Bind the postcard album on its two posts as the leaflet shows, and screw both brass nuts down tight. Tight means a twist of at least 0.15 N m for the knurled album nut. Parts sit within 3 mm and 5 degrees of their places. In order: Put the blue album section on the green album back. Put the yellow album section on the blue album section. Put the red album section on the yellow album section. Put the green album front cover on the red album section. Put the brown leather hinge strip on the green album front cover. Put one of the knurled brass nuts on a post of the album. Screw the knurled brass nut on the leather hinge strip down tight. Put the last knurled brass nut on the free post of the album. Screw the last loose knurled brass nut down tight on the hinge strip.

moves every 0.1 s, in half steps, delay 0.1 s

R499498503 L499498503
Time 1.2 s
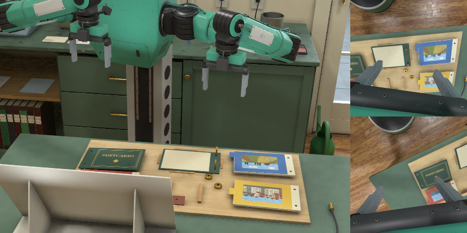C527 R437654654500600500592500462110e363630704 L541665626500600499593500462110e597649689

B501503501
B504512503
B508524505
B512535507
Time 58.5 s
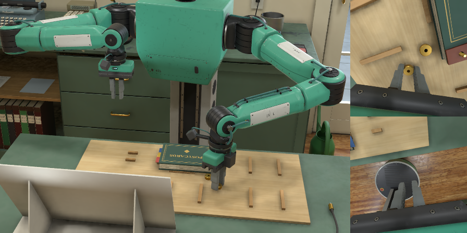C527 R455689665500600501401500512015e368646693 L535721581499600500560500580022e618657622

L501484502e497490497
L500468504e502482499
L500452515500492500500e504478500
L501446532499482498500
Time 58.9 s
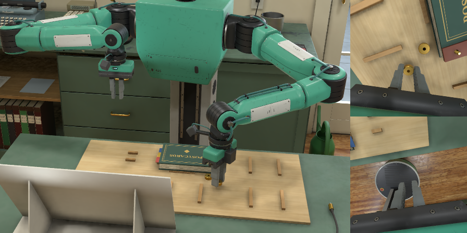C527 R455689665500600501401500512015e368646693 L535717581499600500560500580022e618655622

L499456559499466498500
L499476579502452499500
L500490581502450499500
L501498572500456500500
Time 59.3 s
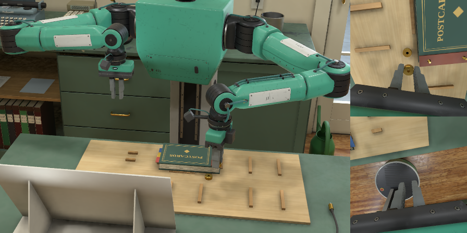C527 R455689665500600501401500512015e368646693 L535709595500600500534500594022e622652624

L499500553500468500500
L500500535502478499500
L499500518
L501500506500498500500
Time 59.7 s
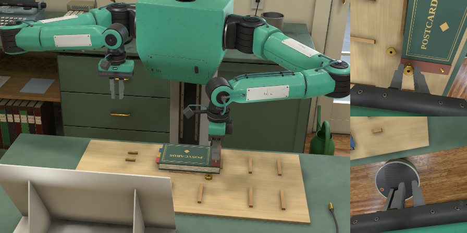C527 R455689665500600501401500512015e368646693 L535709604500600500513500599022e625653626

L499498503
hold
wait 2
L499500503499500503500
L499502503
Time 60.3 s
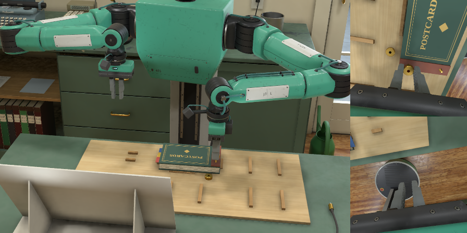C527 R455689665500600501401500512015e368646693 L535710605500600500513500599022e625653626

L501504502
L501506502
L499506503e497494497
L499506503e497494497
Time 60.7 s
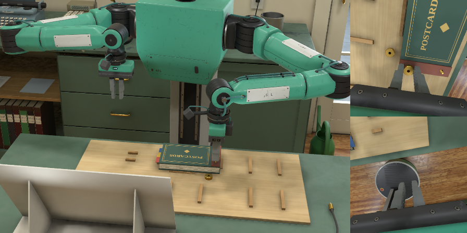C527 R455689665500600501401500512015e368646693 L535711605499600500513500599022e626653627

L501506502e497504499
L501506502
L499506503500508500500
L499502503500548500500
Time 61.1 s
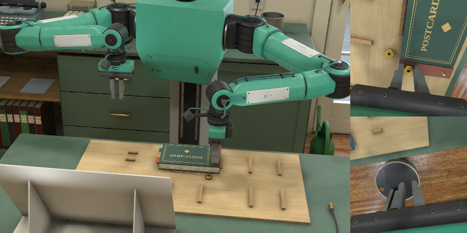C527 R455689665500600501401500512015e368646693 L535713605499600500513500599022e626653626

L499502503500592500500
L501502502500612500500e499494498
L501502502500616500500
L501502502500618500500
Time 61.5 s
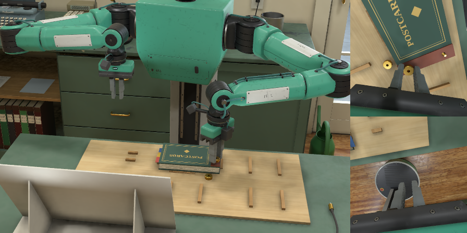C527 R455689665500600501401500512015e368647693 L535713605499600500573500568022e625653626

L501502502501618502500
L500502500501618502500e502494499
L500502500498616501500
L500502500498616501500
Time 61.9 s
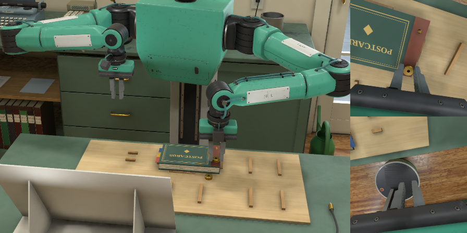C527 R455689665500600501401500512015e368647693 L535713605500600500599501486022e626652626

L500502500501618502500e497498499
L498502501500618500500
L498502501498618501500
L498502501501616502500e499494498
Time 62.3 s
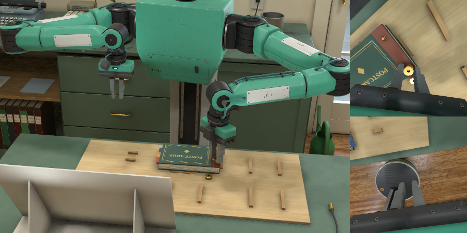C527 R456689665500600501401500512015e368646693 L535713605500600500551500414022e625651626

L498502501501616502500
L498502501498616501500
L498502501498618501500
L496502502500618500500e494496496
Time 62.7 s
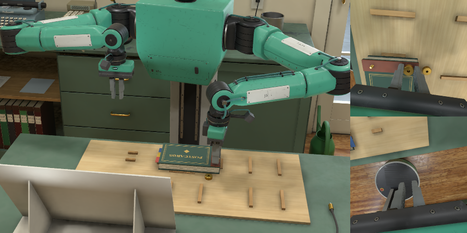C527 R455689665500600501401500512015e368647693 L535713604500600500466500406022e625650626

L497502503500616500500
L497502503501616502500
L499502503501616502500e495498498
L499502503501618502500
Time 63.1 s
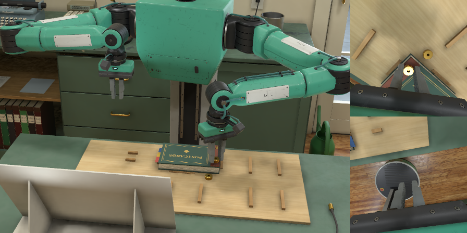C527 R455689665500600501401500512015e368646693 L535713604500600500406500467022e625650626

L500502504500618500500
L500502504499616503500e500498500
L500502504501618502500
L500502504500618500500
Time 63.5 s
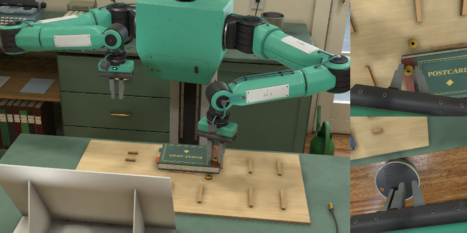C527 R455689665500600501401500512015e368646693 L535713604499600499415500552022e625648626

L500502504500608500500e499496498
L500502504500566500500
L502502504500524500500
hold
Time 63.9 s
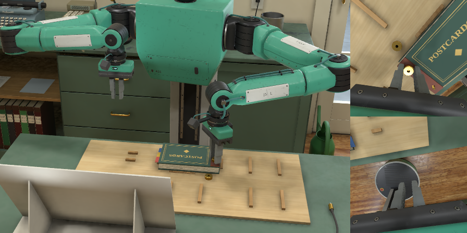C527 R455689665500600501401500512015e368647693 L534713604499600500462500592022e625648626

hold
L501498502
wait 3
L502500504500450500515
L502500504500402500509
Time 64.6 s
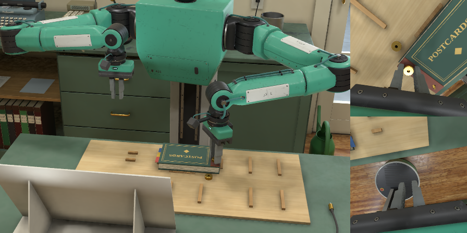C527 R455689665500600501401500512015e368647693 L534713604499600500458500591024e625648626

L501500502500386500500e497500497
L501498502500384500500
L499496503500384500500
L499496503500384500500
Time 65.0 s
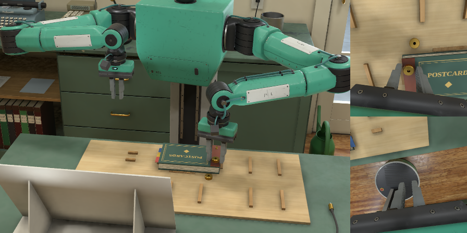C527 R455689665500600501401500512015e368647693 L535713605499600499403499526031e625648626

L501496502500384500500e495502498
L501496502500384500500
L501498502500384500500
L498498501500384500500e497502497
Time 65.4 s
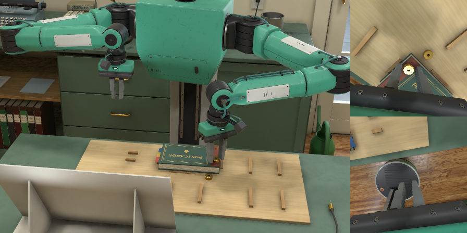C527 R455689665500600501401500512015e368646693 L535713605499600499419499442031e625649626

L498496501500384500500
L499496503500384500500
L501498502501384502500e500502500
L501500502501384502500
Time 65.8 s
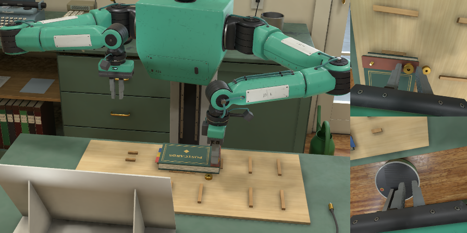C527 R455689665500600501401500512015e368647693 L534712605499600499494499400031e625650626

L501498502500384500500
L501498502502384499500e499502498
L499498503500384500500
L499498503500386500500
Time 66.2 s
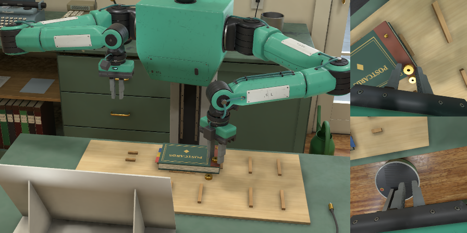C527 R455689665500600501401500512015e368647693 L535713604499600499574500432031e625650626

L499498503501384502500e500502500
L501498502501384502500
L501498502500384500500
L501500502500384500500e497508499
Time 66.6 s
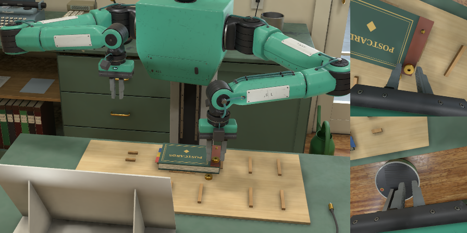C527 R455689665500600501401500512015e368647693 L535712605499600499599501514031e626651626

L499498503501384502500
L499498503501384502500e497502499
L501500502500382500500
L501498502500390500469
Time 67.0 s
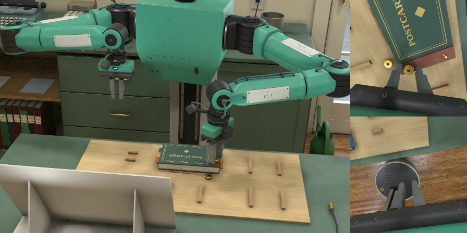C527 R455689665500600501401500512015e368647693 L535712604499600499551501586031e626652626

L499498503500434500500
hold
L501498502500498500500
L501498502500508500500
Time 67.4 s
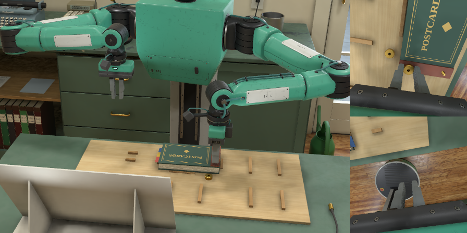C527 R455689665500600501401500512015e368647693 L535712604499600499513501599022e625653626

L501498502500550500500e499490498
L501498502500594500500
L499498503500612500500
L499498503500614500500
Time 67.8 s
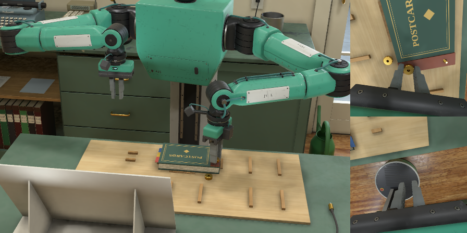C527 R455689665500600501401500512015e368647693 L535713605499600499558501582022e626652626

L499498503498614501500e495496498
L501498502498616501500
L501498502500618500500
L501498502500616500500e499494498
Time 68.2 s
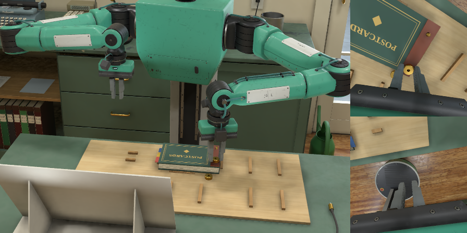C527 R455689665500600501401500512015e368646693 L535713605499600499600501508022e626651626

L498498501498616501500
L498498501497616499500
L499498503499616498500e494496496
L501498502499618498500
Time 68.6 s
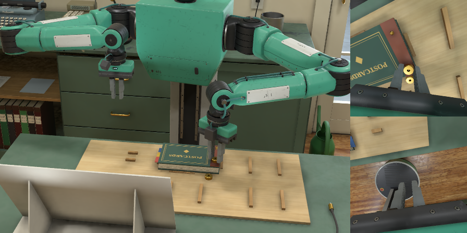C527 R455689665500600501401500512015e368647693 L535713604499600500569500427022e626651626

L501498502498616501500
L501498502498616501500e495494498
L501498502497616499500
L499498503497616499500
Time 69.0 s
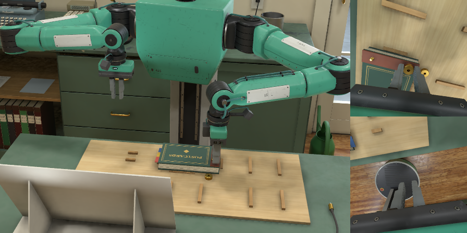C527 R455689665500600501401500512015e368646693 L535713604499600500486500401022e626650626

L499498503497616499500
L499498503498616501500e497492497
L501498502500616500500
L501498502498616501500
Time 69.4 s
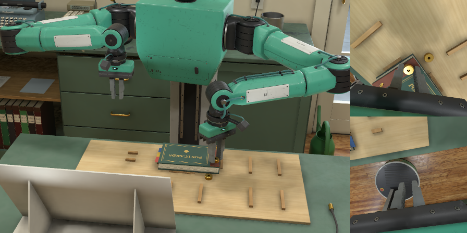C527 R455690665500600501401500512015e368647693 L535713604499600500415499448022e625649626

L501498502498616501500
L501498502500616500500e499494498
L501498502500616500500
L501498502498616501500
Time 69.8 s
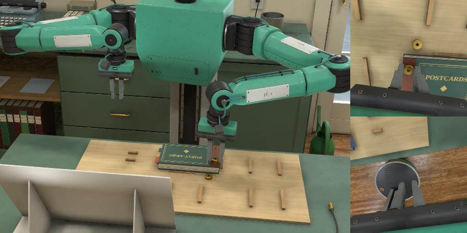C527 R455689665500600501401500512015e368647693 L535713604499600500406499533022e625648626

L501498502498616501500e497498499
L501498502499608498500
L501498502499568498500
hold
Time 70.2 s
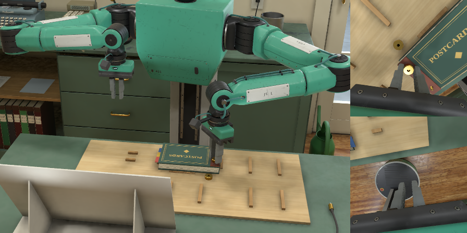C527 R455689665500600501401500512015e368647693 L535713604499600500460500592022e625648626

hold
hold
L501498502498450501514
L501498502500402500509e499498498
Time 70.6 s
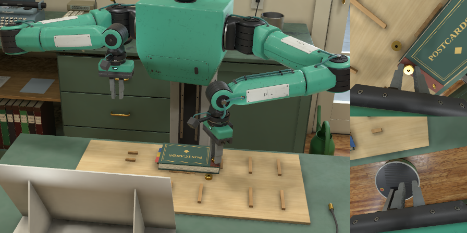C527 R455689665500600501401500512015e368647693 L535713604499600499459500591022e625648626

L501498502500384500500
L499498503500384500500
L499500503500384500500
L501498502500384500500e497498497
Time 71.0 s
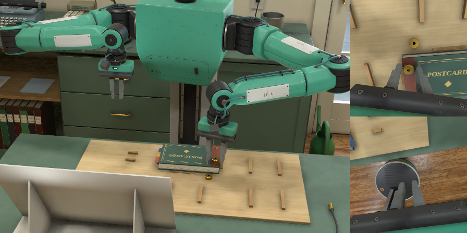C527 R455689665500600501401500512015e368647693 L535713604499600499404499527031e625648626

L501498502500384500500
L499498503500384500500
L499498503500384500500
L499498503500382500500e497500497
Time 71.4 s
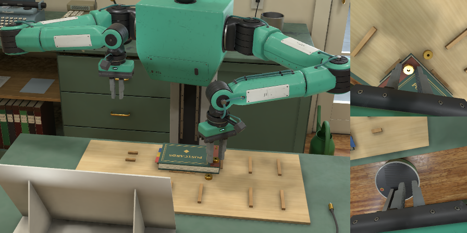C527 R455689665500600501401500512015e368647693 L535713604499600499419499442031e625649626

L499498503500384500500
L499498503500384500500
L501498502501384502500
L501498502501384502500e500502500
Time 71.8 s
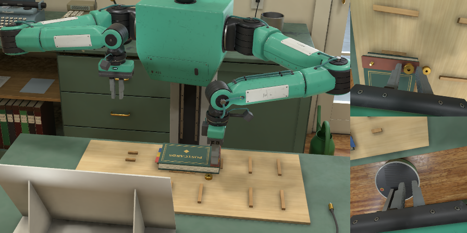C527 R455689665500600501401500512015e368647693 L534713605499600499494499400031e625650626

L501500502502384499500
L499498503502384499500
L499498503500386500500e497506499
L501498502500386500500
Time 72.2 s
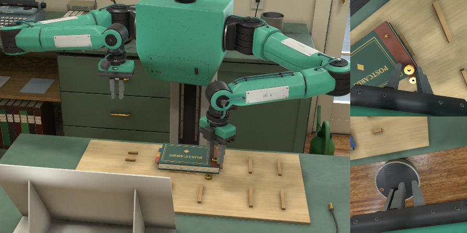C527 R455689665500600501401500512015e368647693 L534713605499600500574500432031e625651626

L501498502501384502500e503500501
L501500502501384502500
L500498500500382500500
L499498503500384500500
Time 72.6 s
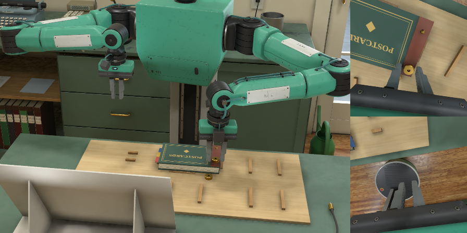C527 R455689665500600501401500512015e368647693 L535713605499600500599501514031e626651626

L499498503500384500500e497502499
L501498502500382500500
L501498502500384500500
L499500503500394500469e499504498
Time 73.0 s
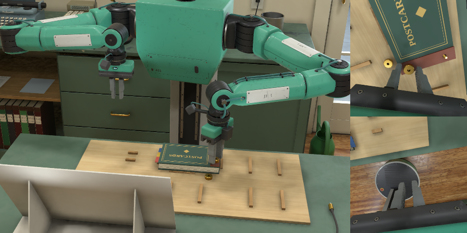C527 R455689665500600501401500512015e368646693 L535713605499600499551501586031e626652626

L498498501500434500500
L499496503500476500500
L501496502
L501496502498508501500
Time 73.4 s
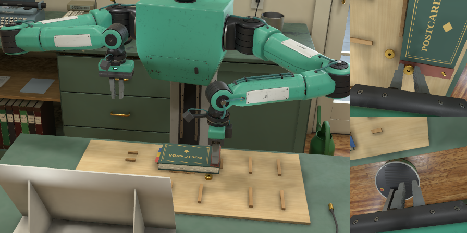C527 R455689665500600501401500512015e368647693 L535713604499600499512501599021e625653626

L499496503498550501500
L499498503500594500500
L499498503500614500500e497490497
L499498503500616500500
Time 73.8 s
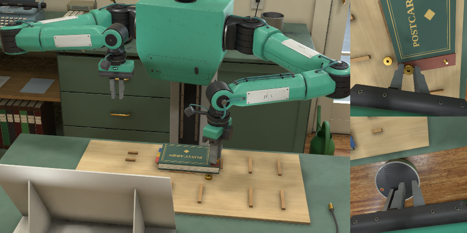C527 R455689665500600501401500512015e368647693 L535713604499600500557501582021e626653626

L501496502498614501500
L501496502498614501500
L501498502498616501500e495496498
L501498502500616500500
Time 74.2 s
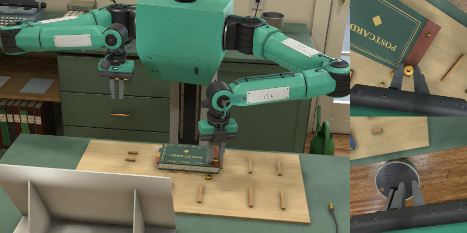C527 R455689665500600501401500512015e368647693 L535713605499600500600501508021e626652626

L499496503500618500500
L499496503498616501500e499494498
L499496503498616501500
L501496502499616498500
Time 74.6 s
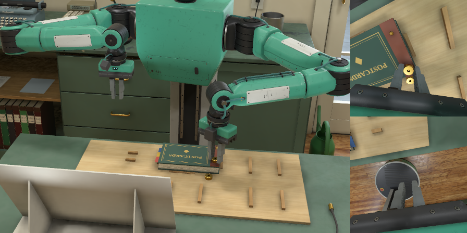C527 R455690665500600501401500512015e368647693 L535713605499600500568501427021e625651626

L501496502499616498500e497494497
L499498503500616500500
L499498503498616501500
L499496503498616501500e495498498
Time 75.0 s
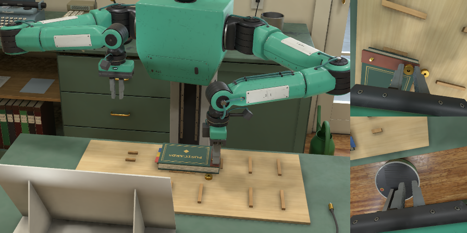C527 R455689665500600501401500512015e368647693 L535713604499600500487500401021e625650626

L501496502497616499500
Re499500498 L501498502497618499500e497494497
L501498502500616500500
L499496503500616500500
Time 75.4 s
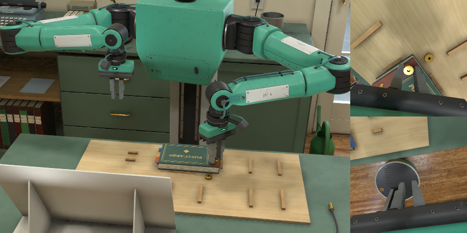C527 R455689665500600501401500512015e368646693 L535713604500600499415499448021e625649626

L499496503500616500500e497492497
L499498503498616501500
L501496502498616501500
L501496502500616500500
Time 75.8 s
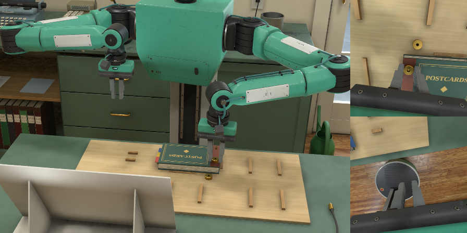C527 R455689665500600501401500512015e368647693 L535713604499600499406500533021e625648626

L501496502499616498500e497492497
L499496503497608499500
L499496503500566500500
L501498502500524500500
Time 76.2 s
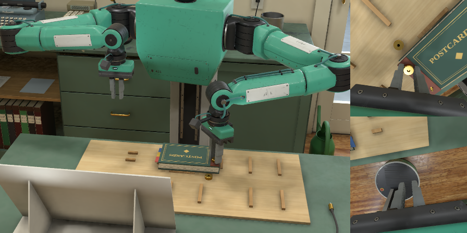C527 R455689665500600501401500512015e368646693 L534713605499600499459501591021e625647626

hold
hold
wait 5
L499496503500450500514
L499496503500402500510e497500497
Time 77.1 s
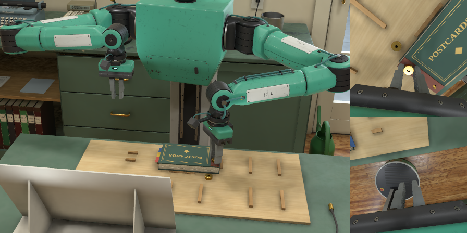C527 R455689665500600501401500512015e368646693 L535713604499600499463501593021e625648626

L501496502500386500500
L501496502500384500500
L501498502500384500500e497500497
L501498502500384500500
